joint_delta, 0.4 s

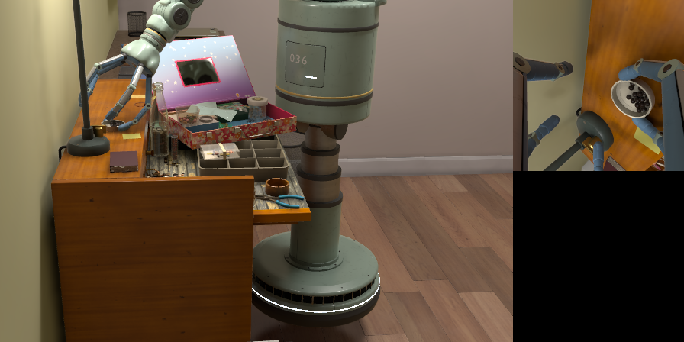R joints 14 22 3 21 0 -5 -112, 726 -212 154, 67 -20 -72, 6 97 -22, 105, tips 0 -62 192, 49 -16 192, 31 43 191, -36 50 191, -58 -19 192. Torso joints 231. Camera 1848 879 641, -79 -48 -38, -52 85 2

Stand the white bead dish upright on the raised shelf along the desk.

R503495498503503502498513t500495500i511496500m506509500r497503500l496499500
